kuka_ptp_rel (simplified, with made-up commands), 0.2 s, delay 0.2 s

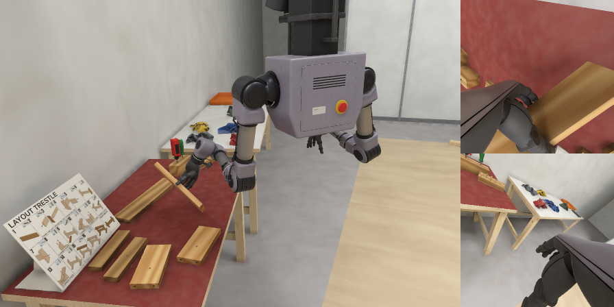R joints 3 21 106 18 -71 6, 498 -372 176, 0 0 -100, 100 0 0, 96, tips 15 -12 123, 26 105 124, 5 106 125, -16 106 122, -40 102 103. L joints 5 3 94 -26 -85 -57, 425 422 150, -17 84 -51, -61 31 73, 74, tips 15 -1 126, 24 -90 126, 5 -90 125, -15 -90 122, -36 -86 109. Torso joints 578. Base. Camera -948 657 801, 88 -32 -34, -35 -93 -6

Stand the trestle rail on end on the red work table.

L: PTP_REL {A1 -1.17, A2 -0.73, A3 -0.78, A4 -4.51, A5 1.10, A6 -5.59}
L: GRIP(59.0)
